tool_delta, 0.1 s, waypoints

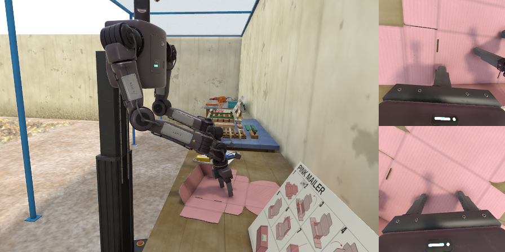R 183 499 1027, 25 97 7, 29 0 -96, 81. L 152 477 1184, 4 98 -17, -31 -15 -94, 0. Base. Camera 520, 0 19 98, 100 -2 0

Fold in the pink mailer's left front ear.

R489544495500500500500 L548460496507509501501 B500500501
